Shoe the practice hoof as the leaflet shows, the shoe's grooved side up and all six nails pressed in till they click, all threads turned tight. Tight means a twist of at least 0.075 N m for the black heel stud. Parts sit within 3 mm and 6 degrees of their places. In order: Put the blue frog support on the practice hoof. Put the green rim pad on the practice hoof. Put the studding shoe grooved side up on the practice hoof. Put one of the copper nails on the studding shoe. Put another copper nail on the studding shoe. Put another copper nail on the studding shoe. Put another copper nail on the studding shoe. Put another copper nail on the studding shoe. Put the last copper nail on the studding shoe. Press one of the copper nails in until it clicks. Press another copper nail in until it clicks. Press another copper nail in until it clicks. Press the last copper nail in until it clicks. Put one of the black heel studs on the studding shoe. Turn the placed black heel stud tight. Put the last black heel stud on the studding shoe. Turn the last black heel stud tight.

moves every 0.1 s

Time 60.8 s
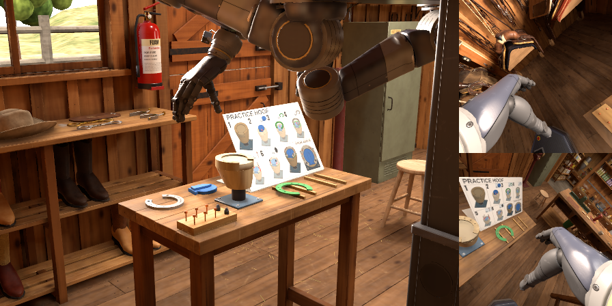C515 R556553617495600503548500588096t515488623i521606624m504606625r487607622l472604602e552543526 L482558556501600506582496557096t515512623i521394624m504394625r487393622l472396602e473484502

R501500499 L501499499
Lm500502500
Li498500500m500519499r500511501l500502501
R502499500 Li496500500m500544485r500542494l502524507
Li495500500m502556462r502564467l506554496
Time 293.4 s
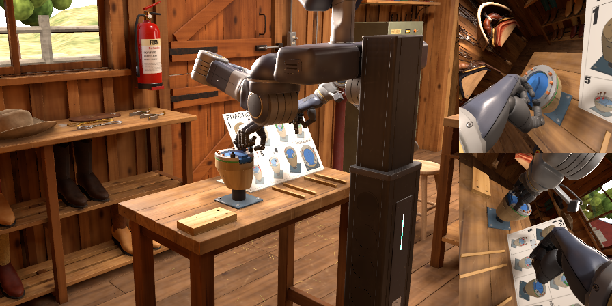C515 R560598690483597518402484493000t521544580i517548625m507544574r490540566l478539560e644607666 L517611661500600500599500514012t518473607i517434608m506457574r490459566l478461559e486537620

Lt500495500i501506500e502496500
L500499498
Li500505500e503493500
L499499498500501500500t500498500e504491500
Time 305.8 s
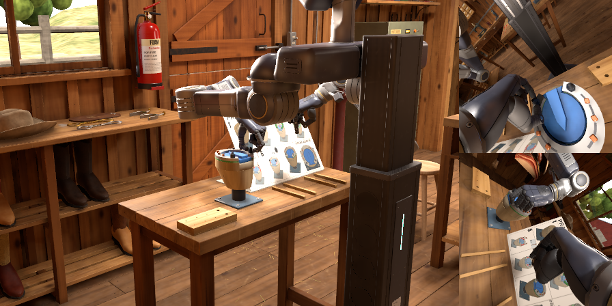C515 R560598690483597518402484493000t521544580i517548625m507544574r490540566l478539560e644607666 L518612662500600500418500557010t518471607i518437608m507455563r490457556l478458551e474561611

L499499499500456500500i499496500m500500506r500502506l501502505
L499499499500451500500m500500506r500501505l500501503
L499499500501449499500t499500500m500500506r500501503l501502506
L499499499501448499500m500501505r500500502e476502457
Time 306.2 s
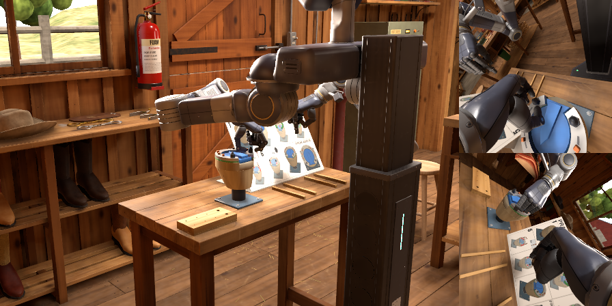C515 R560598690483597518402484493000t521544580i517548625m507544574r490540566l478539560e644607666 L517612663500600500401500485012t518472606i517434608m507456571r490459561l478461556e462565595

L499498499500450500500m500501504r500500502
L499499498500453500500r500500502l500500502e485486468
L499499498500456499500r500500502
L499499499500461499500r500500502e494475486
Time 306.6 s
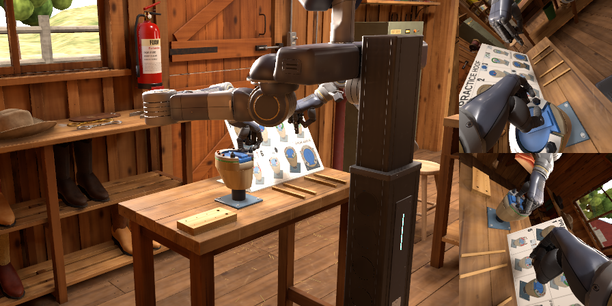C515 R560598690483597518402484493000t521544580i517548625m507544574r490540566l478539560e644607666 L516611663500600499434499425012t517472606i517434608m507457574r490459564l478461559e456559580

L500500499500464500500r500500502e497479495
L500500498500464500500m500500501
L500499498500464500500r500501501
L500499498500464500500
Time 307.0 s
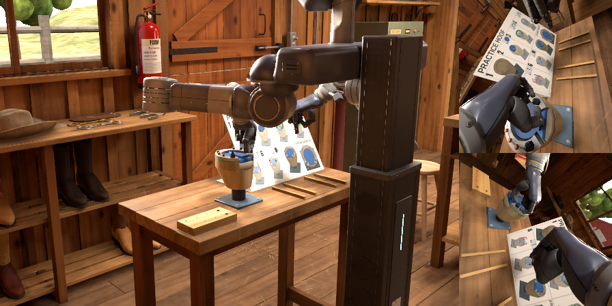C515 R560598690483597518402484493000t521544580i517548625m507544574r490540566l478539560e644607666 L516611662500600499483499401012t517472606i517434608m507457574r490459566l478461559e456551580

L500500498500461500500
L500500499500456500500
L500499499501452500500e519502541
L500499499500449500500
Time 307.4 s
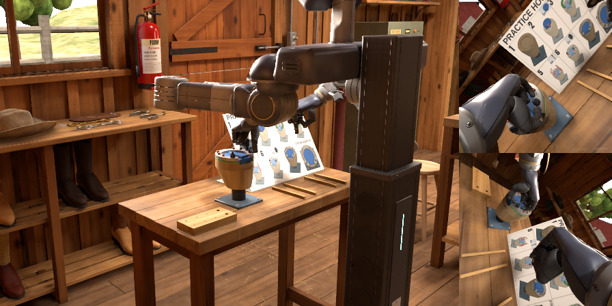C515 R560598690483597518402484493000t521544580i517548625m507544574r490540566l478539560e644607666 L516611662501600500549500413012t517472606i517434608m507457574r490460566l478461559e461551594

L500500498499447500500e533506548
L501501497499447501500e535499544
L502500497499449501500e536484538
L502500497499453501500e535471530
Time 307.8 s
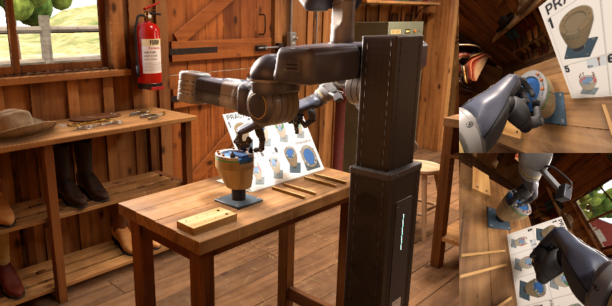C515 R560598690483597518402484493000t521544580i517548625m507544574r490540566l478539560e644607666 L517611661500600500596500473012t517472606i517434608m507457574r490460566l478461559e475550613

L501499498499460500500e529469520
L500499498500470500500e523476513
L500499498500480500500e515484507
L500499498500490500500
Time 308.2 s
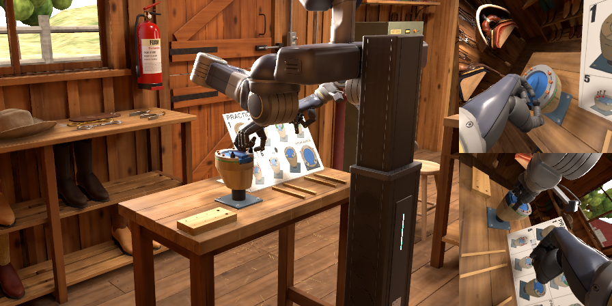C515 R560599690483597518402484493000t521544580i517548625m507544574r490540566l478539560e644607666 L517611661500600500599500513012t517472606i517434608m507457574r490460566l478461559e485539620

hold
hold
hold
L500500499500501500500t500495500i500505500e501496500
Le503492500
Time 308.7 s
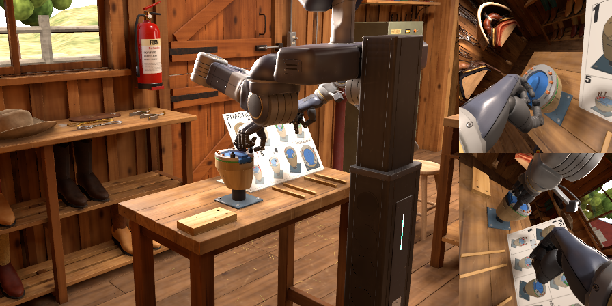C515 R560598690483597518402484493000t521544580i517548625m507544574r490540566l478539560e644607666 L517611661500600500599500514011t517472607i517435608m507457574r490460566l478461559e486538620

hold
L500499499500502500500t500502500i500500499e502492499
L499499499500509500500t501497497i501505497m500500498r500500499l501500499e500490497
L499499499500518499500t501488494i502512494m500500497r500500497l501500498
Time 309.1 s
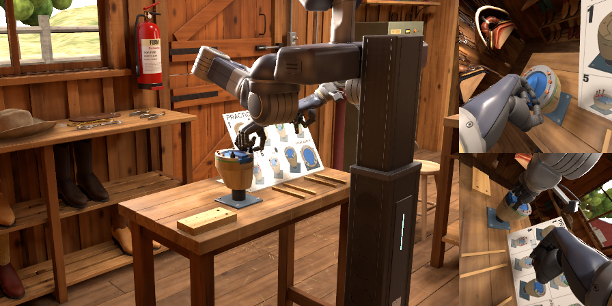C515 R560598690483597518402484493000t521544580i517548625m507544574r490540566l478539560e644607666 L517611661500600500600500507006t517469606i518439607m507457574r490460566l479461559e487534619

L499499498500528499500t503479489i504519489m500500497l501500497
L499499499501538500500t503479488i504517489m500500497r500500497
L499499499501545500500t503478487i504518489m500500497r500500497l501500497
L499499500500550500500t503479488m500500497r500500497e469491468
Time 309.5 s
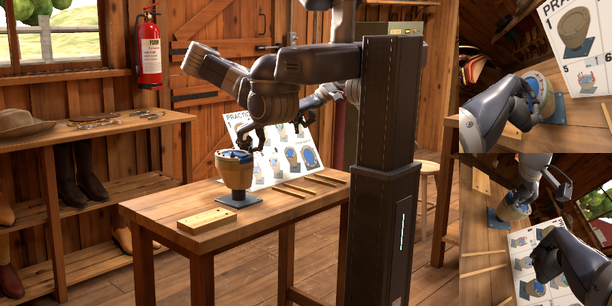C515 R560598690483597518402484493000t521544580i517548625m507544574r490540566l478539560e644607666 L517611661500600500589499454003t517467606i518442606m507457570r490460562l479461556e478531611

L499500500500552500500t503481489i504517490m500500497r500500497l500500498e468491462
L499500500501552500500t503483490i503515491m500500497r500500497l500500498e468493457
L499501500501550500500t503486491i503513492m500500497l500500498
L499501499500547500500t502488493i502511494m500500497r500499498l500499498e479498462
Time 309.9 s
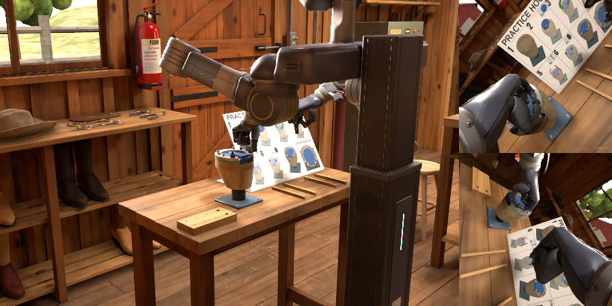C515 R560598690483597518402484493000t521544580i517548625m507544574r490540566l478539560e643607666 L516611662500600499530499405002t517467607i518442607m507457566r490460559l479461553e466528594

L499501499500540499500t502490494i502509495
L500500500501532499500t501491495i502508496m500499498e493496481
L500500500501528499500r499499499l500499499
L500500500500527500500t501492495m500499499
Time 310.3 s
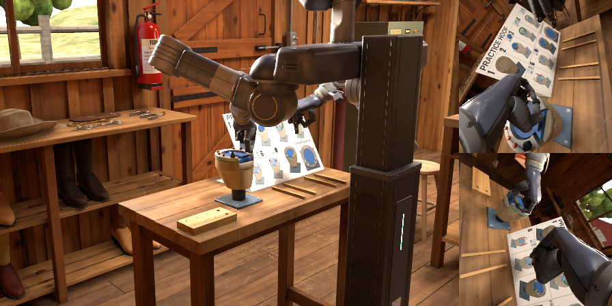C515 R560598690483597518402484493000t521544580i517548625m507544574r490540566l478539560e644607666 L516611662500600499477499403003t518467606i519442607m507456563r490459557l479460552e462526584

L500500500500526500500t501492496m500499499l500499499e491515493
L500500500501526500500r500498499
L500500500501526500500
L500500500501527500500i500507497l500499500e491538499
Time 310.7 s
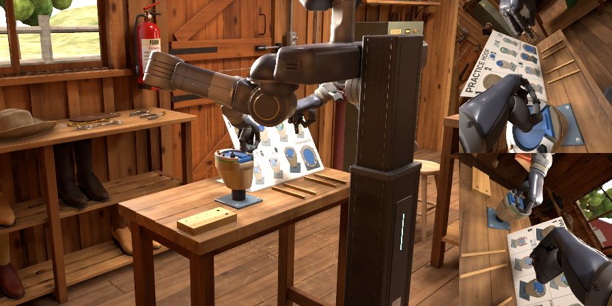C515 R560598690483597518402484493000t521544580i517548625m507544574r490540566l478539560e644607666 L517611663500600499441500419003t518467606i519442607m507455563r490457556l478459551e458538581

L500500500500533500500t501493496
L501500500500541500500
L501500499500547500500e509530527
L501501499501551501500i501506497
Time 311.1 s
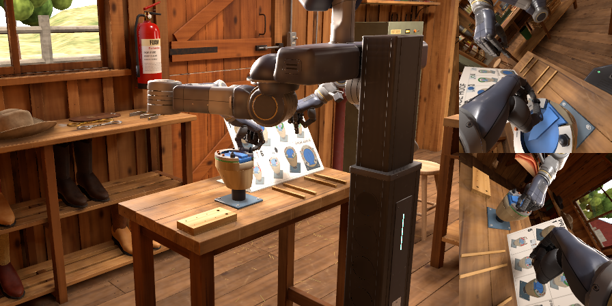C515 R560598690483597518402484493000t521544580i517548625m507544574r490540566l478539560e644607666 L517611663501600499406500466003t518467606i518441607m507455563r490457556l478458551e458554588

L502501499501552501500t500494497e523510542
L502501498500553500500
L501500498500551501500e532501543
L501500498500546501500
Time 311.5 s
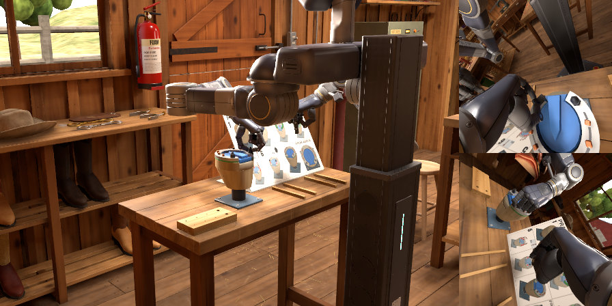C515 R560598690483597518402484493000t521544580i517548625m507544574r490540566l478539560e644607666 L518611663501600500410501543003t518467606i518441607m507455563r490457556l478458551e469557606

L501500498500538501500e527494528
L501500498500528501500
L500500498500518501500
L500500498500508501500
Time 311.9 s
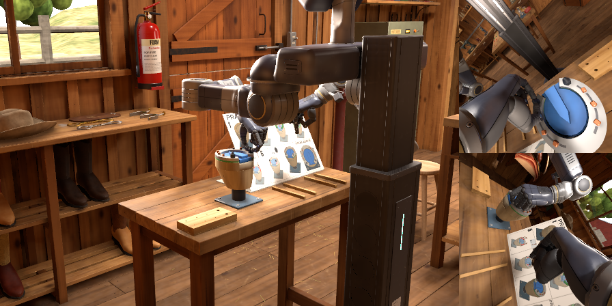C515 R560598690483597518402484493000t521544580i517548625m507544574r490540566l478539560e644607666 L518611662501600499438501578003t518467606i518441607m507455563r490457556l478458551e478555615

hold
hold
hold
Le500507499
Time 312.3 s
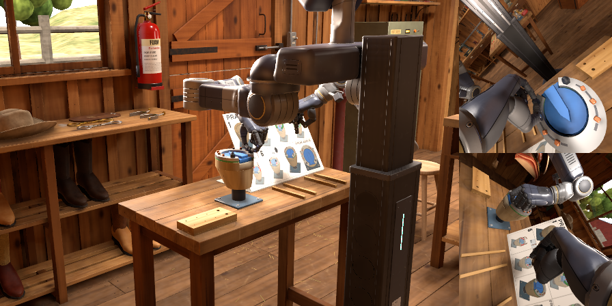C515 R560598690483597518402484493000t521544580i517548625m507544574r490540566l478539560e644607666 L518611662500600499439501579003t518467606i518441607m507455563r490457556l478458551e478555616

Le501514500
Lt500496498i501505498
Lt500499500i500501500
L500500499501497500500t500501500i500499500
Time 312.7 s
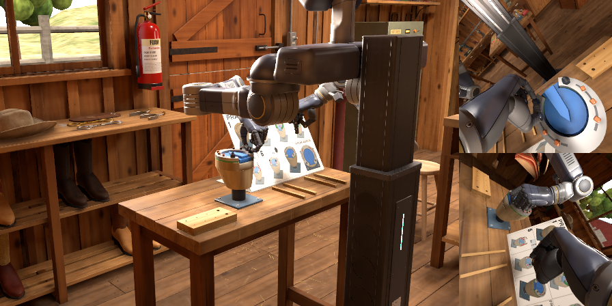C515 R560598690483597518402484493000t521544580i517548625m507544574r490540566l478539560e644607666 L518611662500600499438501579004t518467606i518441607m507455563r490457556l478458551e478559616

L500500499501489500500t500503501i500497500
L499500499500480500500t500504500i500496500
L499500499500470500500t500505500i499495500m500500501r500500501l500500501e481503482
L499500500500460500500i499496500m500501505r500503503l501502503
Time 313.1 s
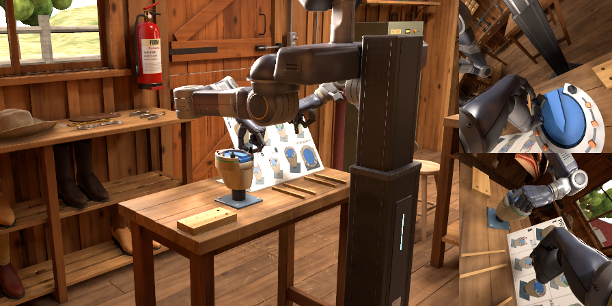C515 R560599690483597518402484493000t521544580i517548625m507544574r490540566l478539560e644607666 L518612663500600500414500550011t518472607i518436607m507455563r490457557l478458551e473560610

L499499499500453500500t499501500i499497500m500501506r500502506l501503504
L498499499501450500500m500500506r500501504l500501503
L498499499501448500500m500500506r500500503l500501502
L499499499500448499500m499501505r500500502l500500502e478498458
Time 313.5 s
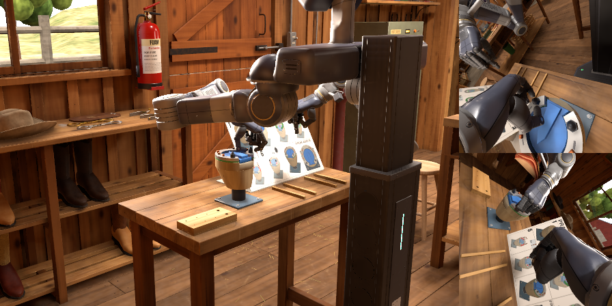C515 R560598690483597518402484493000t521544580i517548625m507544574r490540566l478539560e644608666 L517612663499600499403499475012t517472607i517434608m507456571r490459562l478460555e461564592

L499499499500451499500r500500502
L499499499500454500500m500500502r500500502l501500502e487480472
L500499498501459500500r500500502
L500499498501463499500r500500502l500500502
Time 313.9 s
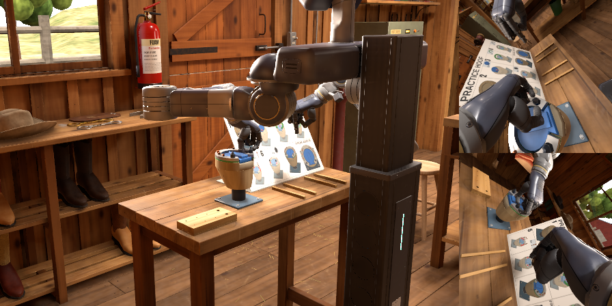C515 R560598690483597518402484493000t521544580i517548625m507544574r490540566l478539560e643607666 L517612663500600500439500420012t517472607i517434608m506456574r490459564l479461558e455556580

L500499498500465499500r500500502l500500502e499481497
Re499500502 L500500498499464500500e501502504
L500500499500463500500r500501501e503524509
L499499499500461500500
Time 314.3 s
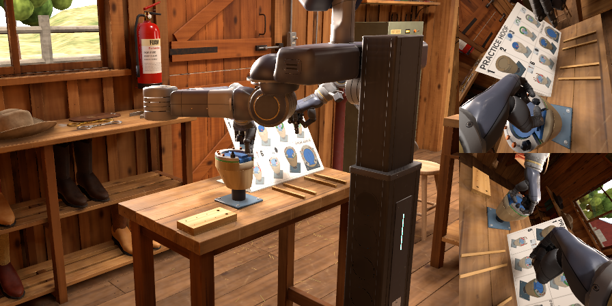C515 R560598690483597518402484493000t521544580i517548625m507544574r490540566l478539560e643608666 L516612662501600499491499400012t517472607i517434608m507456574r490460566l478461559e456556581

L499499499500457500500
L500499499500453500500
L501500498500450501500
L500500498499448501500e531506549
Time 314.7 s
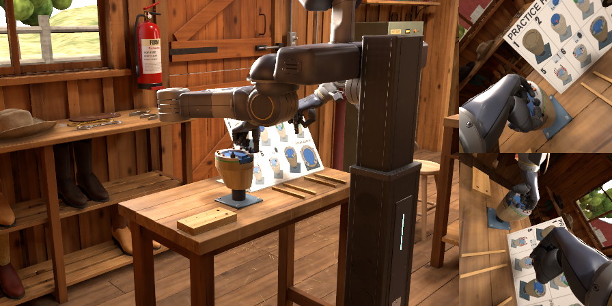C515 R560598690483597518402484493000t521544580i517548625m507544574r490540566l478539560e643608666 L516611662501600500559500419012t517472607i517434608m507456574r490460566l478461559e463560596

L500500498499447500500e534490547
L501501497499447501500e535473543
Re502498499 L501500497499451501500e535466535
L501499497499457501500e532467526
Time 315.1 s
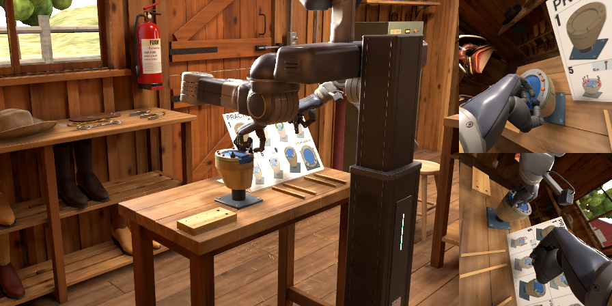C515 R560598690483597518402484493000t521544580i517548625m507544574r490540566l478539560e644607665 L517612661500600500598500482012t517472607i517434608m507456574r490460566l478461559e477551615

L501499497499466500500e524473516
L500498498500475500500e518480510
L500499499500486500500
L500499499
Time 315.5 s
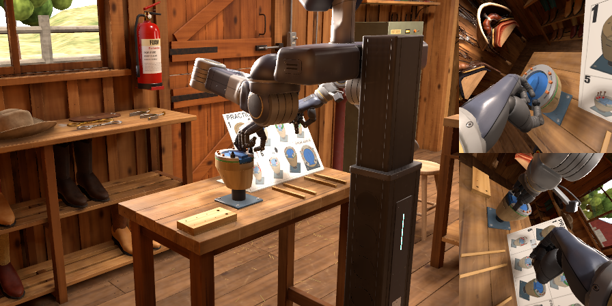C515 R560598690483597518402484493000t521544580i517548625m507544574r490540566l478539560e644607666 L517612661500600500599500514012t517472607i517434608m507456574r490460566l478461559e485542620

hold
hold
Lt500497500i500503500e502493500
Lt501495500i501505500
L500499498500501500500
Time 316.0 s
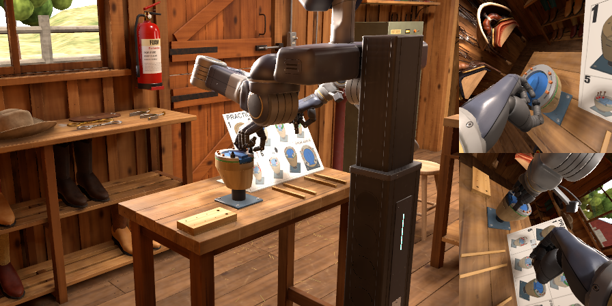C515 R560598690483597518402484493000t521544580i517548625m507544574r490540566l478539560e644607666 L517611661500600500599500514008t517470607i518436608m507456574r490460566l478461559e485541620

L500500498500502500500t500497500i500505500
L499500499500509500500t500501499i500501499e497495497
L498500499500518500500t500494496i501507496m500500498r500499498l501500498
L498499498500528500500t502486492i503513492m500500497r500500497
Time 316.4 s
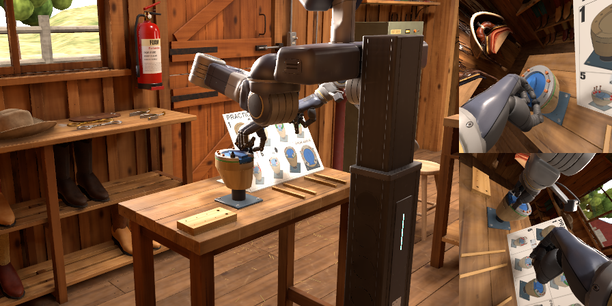C515 R560598690483597518402484493000t521544580i517548625m507544574r490540566l478539560e644607666 L517612661500600500600500499005t518468606i518440606m507456574r490460566l479461559e484539619

L499499499500537500500t501487494i502511494m500500497r500500497l501500497e481486482
L499499500501545499500t501489494i501509495m500500497r500500497
L499499500501550500500m500500497r500500497l500500498e470487467
L499499499500552500500t502488493i502510494m500500497r500500497l500500498e469488461
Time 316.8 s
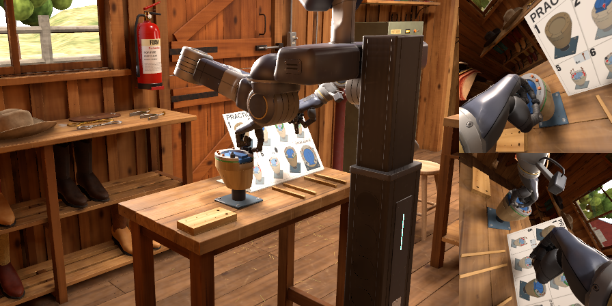C515 R560598690483597518402484493000t521544580i517548625m507544574r490540566l478539560e644607666 L516612662500600500578500437003t517467606i518441606m507456569r490460562l479460556e474533608

L499499500500552500500t502485492i503514493m500500497r500500497l500500498
L499499500501549499500t502484491m500500497r500500497l500499498e472496456
L500500500501547499500t502484492m500500497l500499498
L501501500500541500500t501486492i503512493m500500497r500499498l500499498
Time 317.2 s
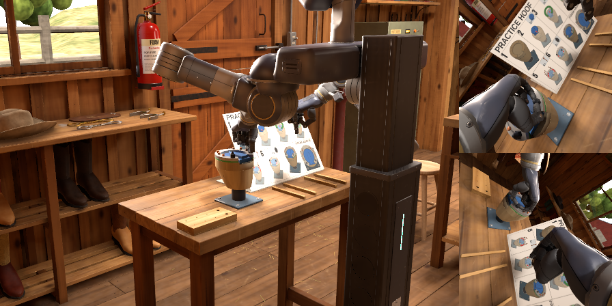C515 R559598690483597518402484493000t521544580i517548625m507544574r490540566l478539560e644607666 L516612662500600500513500401002t518466606i518442607m507456566r490460559l479460553e463531589

L501500500500532499500t500488494i502511495l500499498e493496481
L501500500500528499500t500490494i500509495m500499498
L501500500500528500500t501492496i497508496r499499499l500499499
L500500500500527500500t502493496i500507496
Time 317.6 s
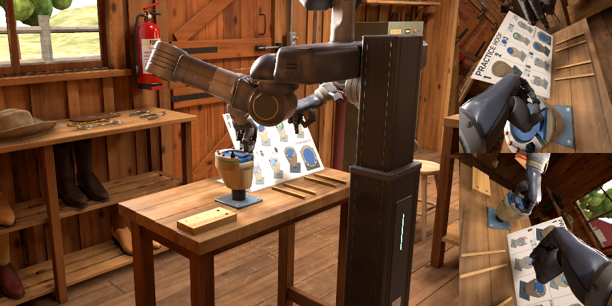C515 R560598690483597518402484493000t521544580i517548625m507544574r490540566l478539560e644607666 L517612662500600499466499406003t517466606i518441608m507455563r490459557l478459551e460530583

L500500500501527500500t501493497r499499499e491526495
L500500500501529500500t501494497i501506497r500499499
L500500500500531500500t500495497i501505497r500498499
L501500500500537500500e499542511
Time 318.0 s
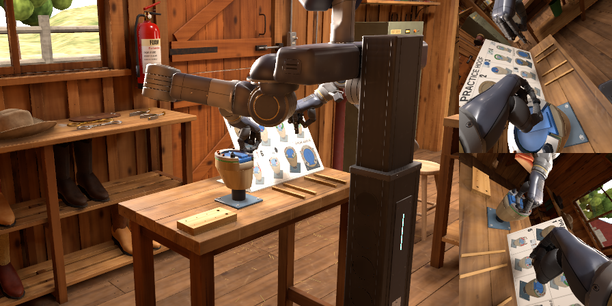C515 R560598690483597518402484493000t521544580i517548625m507544574r490540566l478539560e644607666 L517612663500600499429500429003t518466606i518441607m507455563r490458556l478458551e456545582

L502500499500544500500e505533522
L502500499500549500500t500494497i501506497
L502500499501552500500i501507497e520515540
L502500498501552500500t500493496i501508496
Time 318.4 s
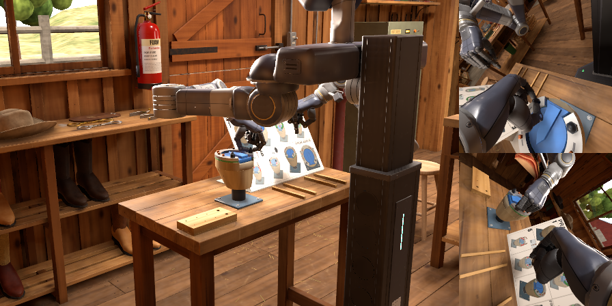C515 R560598690483597518402484493000t521544580i517548625m507544574r490540566l478539560e644607666 L517612663501600500400501494003t518466606i518441607m507455563r490457556l478458551e461557594

L501500498501552501500e530502544
L501500498500549501500t501492497
L501500498500543501500e530495533
L500500498500534501500
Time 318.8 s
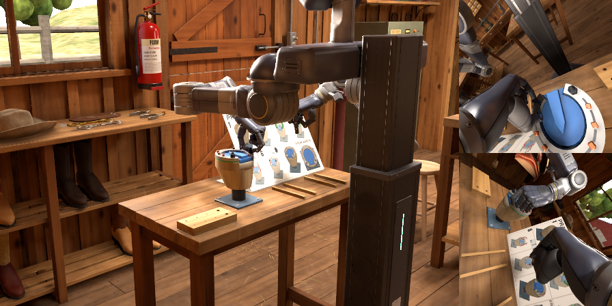C515 R560598690483597518402484493000t521544580i517548625m507544574r490540566l478539560e644607666 L518612662501600499422501562003t518466606i518441607m507455563r490457556l478458551e474557611

L500500498501525501500
L499500498501514501500t500493497
hold
hold
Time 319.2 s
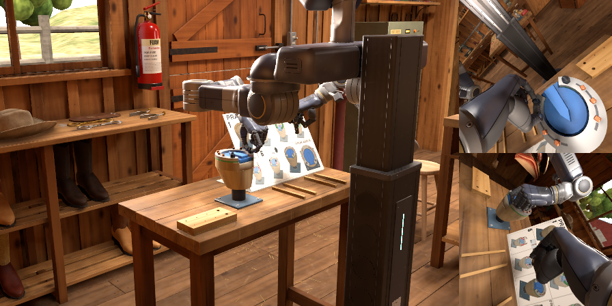C515 R560598690483597518402484493000t521544580i517548625m507544574r490540566l478539560e644607666 L518612662501600500439501579003t518466606i518441607m507455563r490457556l478458551e478556616

Li501507497
hold
Le501507501
Lt500494498e501513500
Lt500497499i500503499
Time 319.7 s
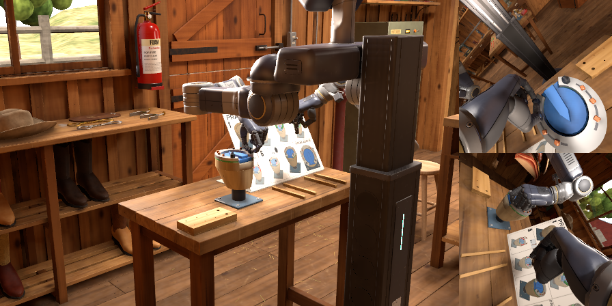C515 R560598690483597518402484493000t521544580i517548625m507544574r490540566l478539560e644607666 L518612662500600500439500579003t518466606i518441608m507455563r490457556l478458551e478559616

Lt500501500i500500499
L500500499500494500500t500502500i500498500
L500500499500486500500t500503500i500497500
L500500499500476500500t500504501i499496500e484502484
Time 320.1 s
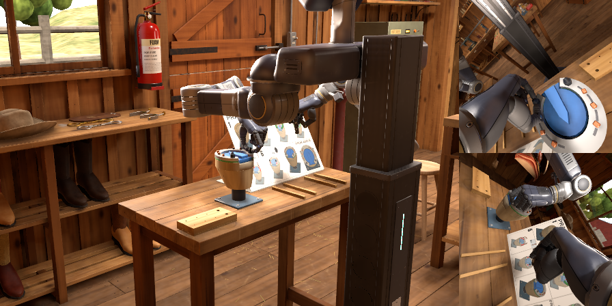C515 R560598690483597518402484493000t521544580i517548625m507544574r490540566l478539560e644607666 L518612662500600500431500572006t518468606i518439608m507455563r490457556l478458551e476560614

L500499499500465500500t500504500i499495500m500501503r500502502l500501502
L499499499500457500500m500501506r500503504l501502503
L499499499501452500500r500502507l501502506
L499499499501449500500m500500506l500501503
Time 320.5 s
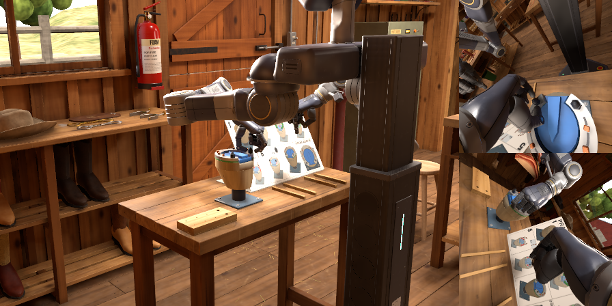C515 R560598690483597518402484493000t521544580i517548625m507544574r490540566l478539560e644607666 L517612663499600500402499518012t518472606i517434608m507456568r490460560l479460554e465564600

L498499499500448499500m500500506r500501503e476502458
L498499499500449499500r500500502l500500502
L499499499500452500500r500500502
L500499498501456500500r500500502e489478476
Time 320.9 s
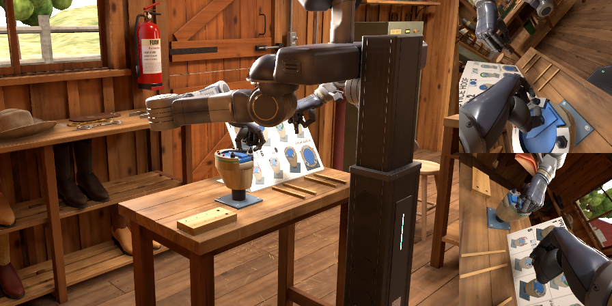C515 R560598690483597518402484493000t521544580i517548625m507544574r490540566l478539560e644607666 L517612663499600499417499444012t518472606i517434608m507456574r490460564l478460557e457562583

L500499498501460499500r500500502l501500502
L500499498500464499500e497480493
L500500499500465499500
L500500499500465500500
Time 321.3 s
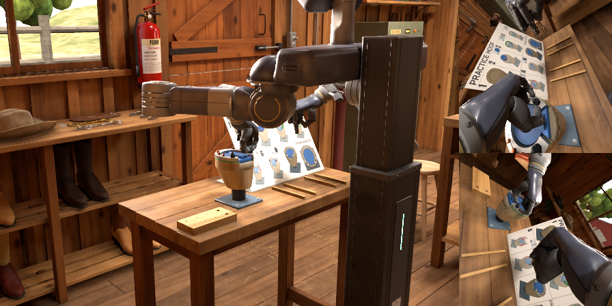C515 R560598690483597518402484493000t521544580i517548625m507544574r490540566l478539560e644607667 L516612662500600500461500408012t518472606i517434608m507456574r490460566l479460559e455552579

L500499498499465500500
L500499498500462500500
L500499499500457500500
L500499499500453500500
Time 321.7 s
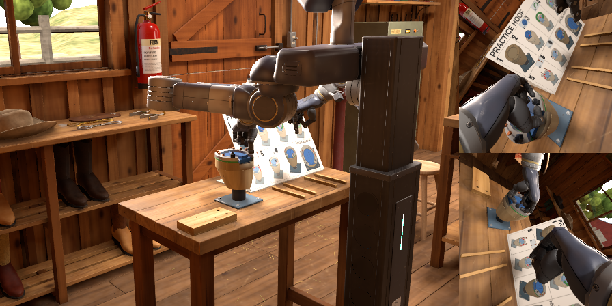C515 R560598690483597518402484493000t521544580i517548625m507544574r490540566l478539560e644607667 L516612662500600499519499402012t518472606i517434608m507456574r490460566l479460559e458551588

L499500498500450500500
L499501498500448500500e530508547
L501501498499447500500e535503546
L502501497499448500500e537486540
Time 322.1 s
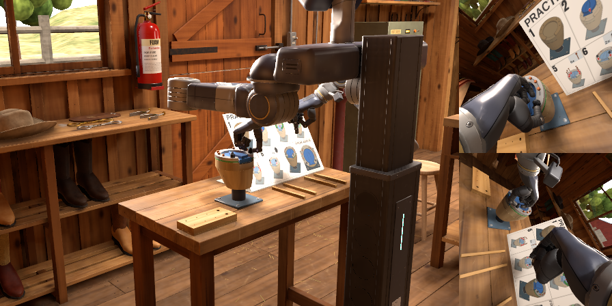C515 R560598690483597518402484493000t521544580i517548625m507544574r490540566l478539560e644607666 L516612662501600500583499444012t518472606i517434608m507456574r490460566l479460559e470554608

L502500497499453501500e534472531
L501499498499459501500e531470523
L501499498500467500500e523475514
L500499498500477500500e518481509
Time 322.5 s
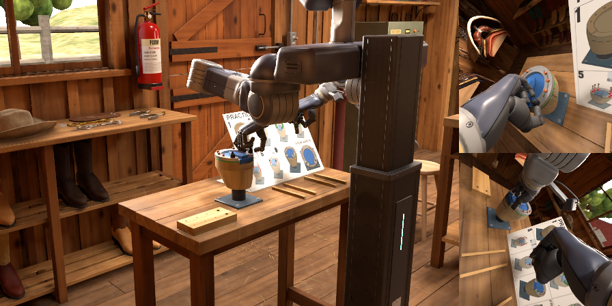C515 R560598690483597518402484493000t521544580i517548625m507544574r490540566l478539560e644607666 L517612661500600500600500504012t518472606i517434608m507456574r490460566l479460559e483542619

L500500498500489500500
hold
hold
L500499499t500499500i500501500
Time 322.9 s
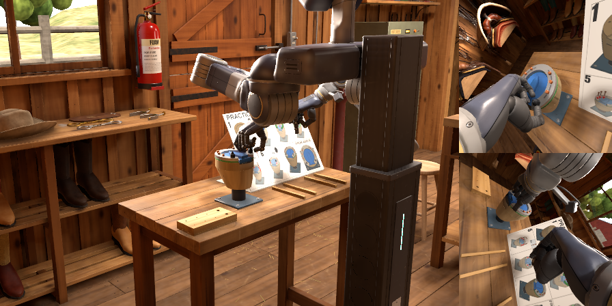C515 R560598690483597518402484493000t521544580i517548625m507544574r490540566l478539560e644607666 L517612661500600500599500513012t518472606i517434608m507456574r490460566l479460559e486540620

Lt500495500i501505500e502494500
L500499499500500499500
Li501505500e503493500
L500500498500502500500i500503500
